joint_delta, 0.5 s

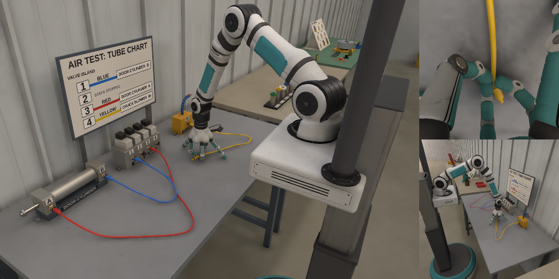R joints 17 56 101 0 23 -112, 550 -150 3, 0 0 -100, -7 100 0, 2, tips 0 -5 132, 105 -34 136, 10 11 133, -6 2 133, -105 -34 136. Torso joints 837. Base. Camera -104 882 771, 44 -75 -49, -85 -52 3

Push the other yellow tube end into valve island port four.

R501444528500529500498t500509492i494502505m493494493r509494493l511504507 B500500500
